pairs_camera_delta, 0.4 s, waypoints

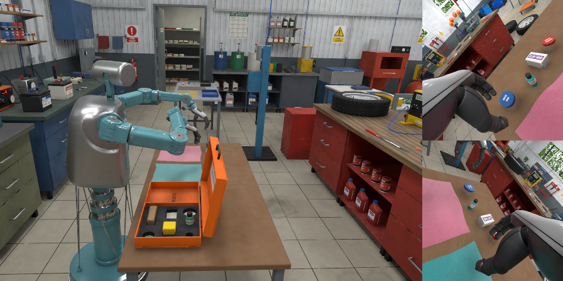R -125 14 1781, -3 94 34, 84 -16 52, 60, tips 15 10 124, 21 84 126, 4 85 125. L -73 -92 2075, -3 94 34, -99 -8 13, 50, tips 15 -14 124, 21 -79 125, 4 -80 125. Base. Camera 1580, 3 -94 -34

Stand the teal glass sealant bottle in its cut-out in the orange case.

R: position x=+152 y=-6 z=+28 rotation rx=+0.1 ry=+0.5 rz=+0.0 grip=+10 thumb thumb_x=+0 thumb_y=-5 thumb_z=+0 index index_x=+0 index_y=+5 index_z=+0 middle middle_x=+0 middle_y=+4 middle_z=+0 | L: position x=+51 y=+42 z=-111 rotation rx=+0.5 ry=-10.1 rz=-3.5 grip=+2 thumb thumb_x=+0 thumb_y=+1 thumb_z=+0 index index_x=+0 index_y=-1 index_z=+0 middle middle_x=+0 middle_y=-1 middle_z=+0
